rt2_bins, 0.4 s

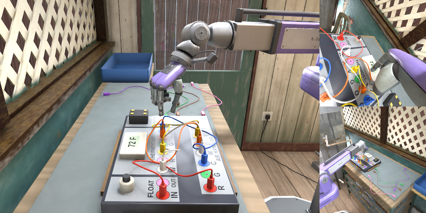R 702 230 159, -2 3 -100, 84 54 0, 9, tips 15 28 122, 15 68 123, 6 36 87, -9 32 78, -18 32 70. Base. Camera 738 908 467, -2 -92 -40, -100 2 0

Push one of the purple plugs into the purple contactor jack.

0 116 61 126 115 120 76 229 128 128 128 128 128 128 128 128 128 128 128 128 128 128 128 128 128 128
